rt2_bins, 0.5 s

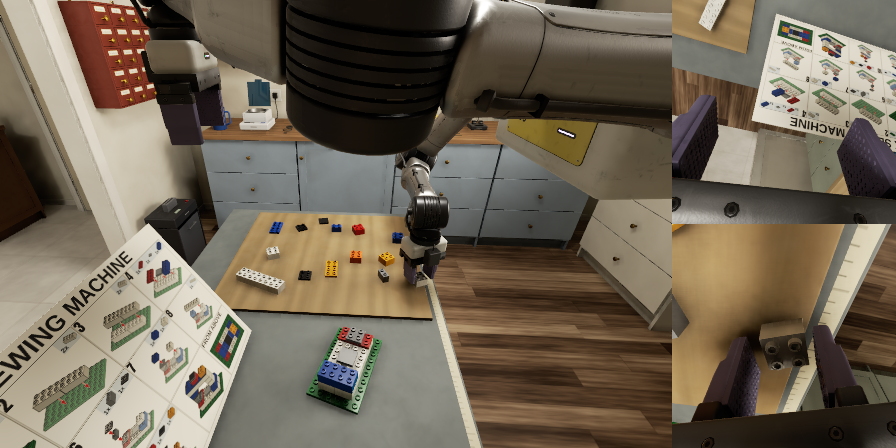R 211 -113 38, 0 0 -100, -95 -30 0, 44. L 614 49 442, 0 0 -100, 0 100 0, 94. Base. Camera 437 516 549, -3 -86 -50, -100 3 0

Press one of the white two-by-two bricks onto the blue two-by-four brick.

0 128 128 121 128 128 128 244 128 128 128 128 128 128 0 128 128 128
